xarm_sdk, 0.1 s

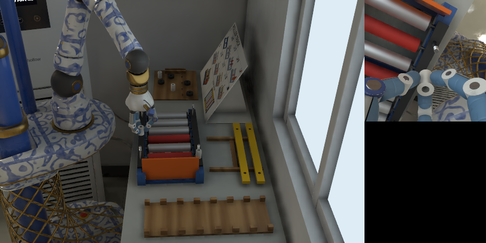R 216 -274 167, 0 0 -100, -85 53 0, 15, tips 0 -15 146, 14 8 146, -14 7 147. Base. Camera -302 -1437 1071, 41 71 -57, 87 -50 0
arm.set_servo_cartesian([215.5, -274.1, 167.3, 180.0, 0.3, -122.0])
arm.set_gripper_position(89)
arm.move_thumb(0.0, -15.3, 146.3)
arm.move_index(13.5, 7.6, 146.3)
arm.move_middle(-13.6, 7.3, 146.6)
base.move(0.0, 0.0, 0.0)

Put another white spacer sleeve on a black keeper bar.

arm.set_servo_cartesian([199.6, -298.0, 164.9, 179.7, -0.2, -126.9])
arm.set_gripper_position(2)
arm.move_thumb(0.0, -10.1, 144.3)
arm.move_index(7.7, 4.5, 142.7)
arm.move_middle(-7.5, 4.1, 142.9)
base.move(-0.1, -0.1, 0.0)
